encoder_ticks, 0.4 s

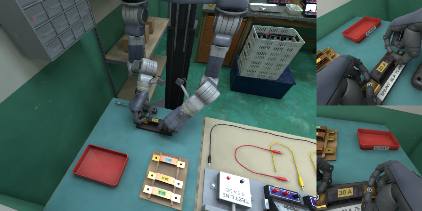R joints 11 12 -44 114 -17 -89 69, 461 -61 36, 19 32 -93, 85 -52 -1, 4, tips 18 33 106, 20 60 108, 6 43 64, -9 41 57, -22 40 52. L joints -5 21 -2 101 32 -91 -8, 461 36 38, -20 -32 -93, -85 53 0, 4, tips 17 -33 105, 19 -61 108, 6 -43 67, -9 -40 59, -21 -39 54. Torso joints 521. Base. Camera 847 106 633, -62 -17 -77, -25 97 0
2171,2188,1548,3348,1856,1033,2832,4,18,33,106,20,60,108,6,43,64,-9,41,57,-22,40,52,1996,2281,2023,3194,2416,1009,1957,4,17,-33,105,19,-61,108,6,-43,67,-9,-40,59,-21,-39,54,521,0,0,2048

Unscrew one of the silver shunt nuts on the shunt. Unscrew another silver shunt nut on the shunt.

2166,2190,1546,3346,1847,1028,2845,4,18,34,106,19,61,108,6,43,70,-10,40,61,-21,39,56,1997,2282,2023,3193,2420,1007,1952,4,17,-33,106,18,-60,107,6,-43,73,-9,-41,64,-22,-39,58,521,0,0,2048
